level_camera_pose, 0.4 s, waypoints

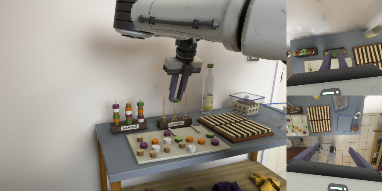R 521 44 651, 0 100 0, 99 0 14, 128. L 125 222 782, -11 94 33, 95 0 31, 23. Base. Camera 343, 0 26 96, 100 1 0
R630511413500600500599500514128 L531555445489594533595500531023 B500500500

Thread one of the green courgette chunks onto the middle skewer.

L531558445489594532595500531019
